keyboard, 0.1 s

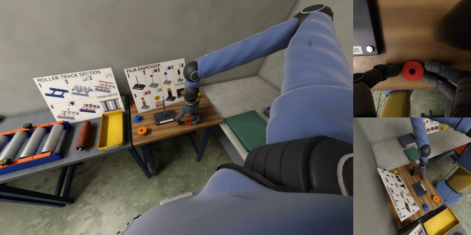R 75 622 494, 0 100 0, 98 0 19, 48, tips 0 -36 159, 15 34 160, -15 35 160. Camera 625, 0 76 66, 100 0 0

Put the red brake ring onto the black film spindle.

> x10 middle 0 -1 0
